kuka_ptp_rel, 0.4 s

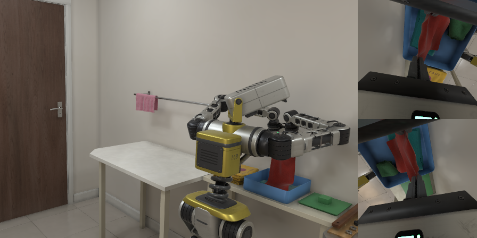R joints 99 29 -87 101 86 -93 -13, 470 -89 222, 23 -2 -97, 97 -10 23, 2. L joints 113 16 -105 91 99 -76 -22, 482 16 224, 24 -2 -97, -96 10 -24, 3. Torso joints 398. Base. Camera -1133 -798 649, 71 69 -16, 70 -71 4

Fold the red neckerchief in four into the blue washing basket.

R: PTP_REL {A1 -1.88, A2 0.24, A3 -2.31, A4 0.52, A5 -6.61, A6 3.93, A7 0.62}
R: GRIP(3.2)
L: PTP_REL {A1 -1.89, A2 -0.41, A3 -2.09, A4 0.22, A5 -6.12, A6 4.20, A7 2.02}
L: GRIP(3.6)
